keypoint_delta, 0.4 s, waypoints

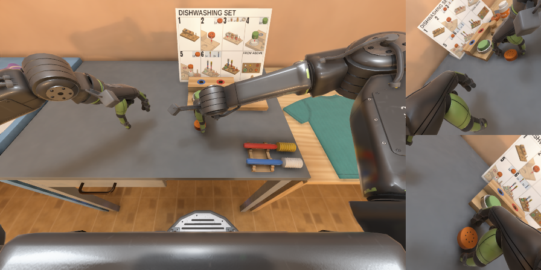R -9 446 381, 0 100 0, -21 0 98, 68, tips 15 5 125, 23 88 125, 6 88 125, -10 40 66, -21 39 60. L -214 357 330, 1 100 0, -43 0 -90, 70, tips 15 -4 125, 23 -90 126, 6 -89 125, -10 -41 65, -22 -39 59. Base. Head 0 54. Camera 1311, 0 81 58, 100 0 0

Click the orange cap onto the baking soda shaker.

R499508501502499493502501503t500500500i500499500m501500500r500500499l500500500 L500500500503500504499500496t500500500i500500500m500499500r500500500l500500500 B500500500 E501500
